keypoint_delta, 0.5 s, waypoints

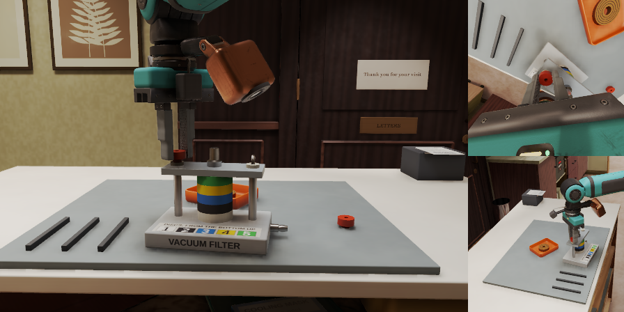R -86 91 571, 0 100 0, 73 0 68, 24. Base. Camera 231, 0 17 99, 100 0 0

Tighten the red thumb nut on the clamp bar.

R500499500493500493508501506 B500500500
